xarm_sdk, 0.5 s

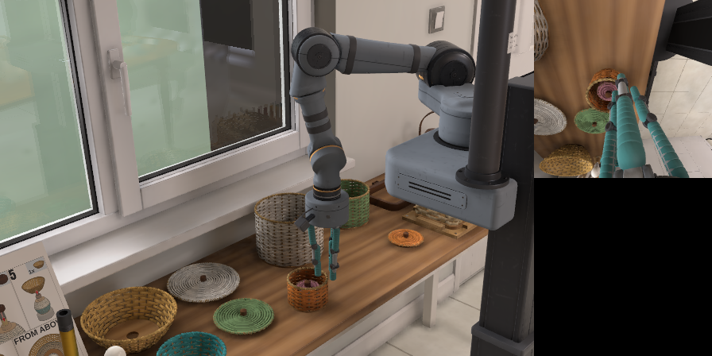R 343 122 88, 0 0 -100, -71 -71 0, 30. Base. Camera -595 1161 929, 68 -62 -39, -69 -73 -4
arm.set_servo_cartesian([343.2, 121.6, 87.6, 179.8, 0.0, -44.9])
arm.set_gripper_position(200)
base.move(0.0, 0.0, 0.0)

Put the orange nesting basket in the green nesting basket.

arm.set_servo_cartesian([341.9, 120.9, 60.6, 179.8, 0.0, -45.0])
arm.set_gripper_position(134)
